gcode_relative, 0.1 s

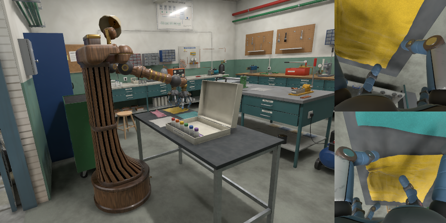R 786 -57 61, 0 0 -100, -74 67 0, 72, tips 0 -46 179, 143 0 160, 0 46 179, -144 0 160. L 781 142 55, 2 0 -100, -91 40 -2, 73, tips 0 46 179, 146 0 157, 0 -46 179, -146 0 158. Base. Camera -444 -1877 590, 47 85 -26, 87 -49 -5

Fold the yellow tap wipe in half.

T1 G91 G1 X-4.5 Y-2.4 Z0.4 A0.0 B0.1 C2.9 S72.0
T2 G91 G1 X-4.5 Y0.7 Z1.4 A0.0 B0.0 C1.1 S72.2
